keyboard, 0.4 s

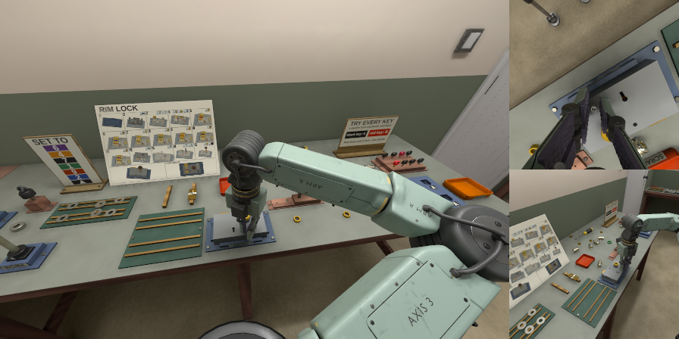R -20 436 297, 0 100 0, -92 0 39, 14. Base. Camera 490, 0 61 79, 100 0 0

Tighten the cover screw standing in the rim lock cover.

> d6 w1 q51
